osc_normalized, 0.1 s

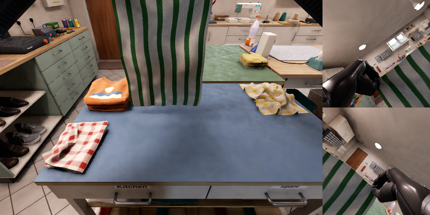R 694 -136 1340, 75 16 -65, 63 13 76, 0, tips 15 44 122, 21 57 125, 4 54 124, -13 52 122, -27 53 109. L 695 132 1339, 75 -16 -64, -63 13 -76, 0, tips 14 -43 122, 21 -55 125, 4 -56 124, -12 -52 122, -27 -54 109. Base. Head 0 31. Camera 135 0 1329, 79 0 -61, 0 -100 0

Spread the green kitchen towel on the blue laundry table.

[0.027, -0.007, -0.036, 0.001, 0.008, -0.001, 1.00, 0.000, 0.000, 0.000, 0.000, 0.000, 0.000, 0.000, 0.000, 0.000, 0.000, 0.000, 0.000, 0.000, 0.000, 0.000, 0.031, -0.008, -0.035, 0.014, 0.007, 0.000, 1.00, 0.000, 0.000, 0.000, 0.000, 0.000, 0.000, 0.000, 0.000, 0.000, 0.000, 0.000, 0.000, 0.000, 0.000, 0.000, 0.000, 0.000, 0.000, 0.000, 0.000]
